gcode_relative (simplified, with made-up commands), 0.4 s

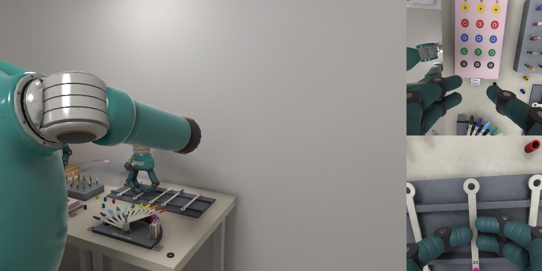R 517 -116 15, -2 -2 -100, 16 99 -2, 2, tips 0 -10 130, 12 9 131, -12 9 131. L 331 79 143, 0 1 -100, 99 -16 0, 29, tips 0 24 146, 12 -22 147, -12 -22 147. Base. Camera -436 -586 474, 94 25 -23, 26 -96 1

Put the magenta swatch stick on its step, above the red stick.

T1 G91 G1 X0.0 Y0.0 Z4.7 A0.0 B0.0 C-0.5 S0.0
T1 M100 (thumb) 0.0 2.9 -2.0
T1 M100 (index) 0.0 -0.9 -1.3
T1 M100 (middle) 0.0 -1.1 -1.1
